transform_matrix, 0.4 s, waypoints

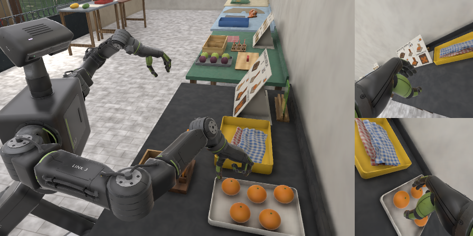R 614 -119 96, 3 -8 -100, 98 20 1, 74, tips 15 3 124, 23 93 126, 6 92 125, -10 40 66, -21 39 59. L 391 358 285, 31 6 -95, -94 -16 -31, 42, tips 15 -18 125, 21 -75 125, 4 -75 125, -12 -75 121, -28 -78 109. Base. Camera 407 -777 711, 4 86 -51, 100 -6 -2
right matrix: -0.195 0.980 0.029 0.614 0.977 0.197 -0.083 -0.119 -0.087 0.012 -0.996 0.096; gripper: 0.074; thumb: 0.015 0.003 0.124; index: 0.023 0.093 0.126; middle: 0.006 0.092 0.125; ring: -0.010 0.040 0.066; little: -0.021 0.039 0.059
left matrix: 0.174 -0.936 0.305 0.391 -0.985 -0.164 0.058 0.358 -0.004 -0.310 -0.951 0.285; gripper: 0.042; thumb: 0.015 -0.018 0.125; index: 0.021 -0.075 0.125; middle: 0.004 -0.075 0.125; ring: -0.012 -0.075 0.121; little: -0.028 -0.078 0.109
base: 0.000 0.000 0.000

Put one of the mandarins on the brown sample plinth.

right matrix: -0.186 0.982 0.036 0.616 0.979 0.189 -0.080 -0.116 -0.086 0.021 -0.996 0.047; gripper: 0.060; thumb: 0.015 0.011 0.125; index: 0.023 0.087 0.126; middle: 0.006 0.085 0.125
left matrix: 0.173 -0.938 0.302 0.391 -0.985 -0.165 0.052 0.358 0.001 -0.306 -0.952 0.285; thumb: 0.015 -0.018 0.124; middle: 0.003 -0.075 0.125
